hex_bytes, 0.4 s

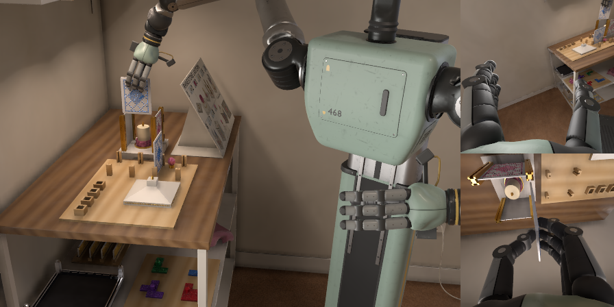R -303 449 1576, -36 93 -6, -7 -9 -99, 0, tips 0 -9 145, 23 8 147, 0 8 147, -23 8 146. L 226 418 739, -94 17 30, 35 35 87, 126, tips 0 76 145, 23 -74 147, 0 -74 147, -23 -74 147. Base. Camera 1536, 1 40 92, 100 -2 0

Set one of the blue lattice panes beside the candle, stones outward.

8277FE85482D7FD81CFFF8008008008008008008008008008008008007FF8007FC800800800000800800800800800800800800800800800800800800800
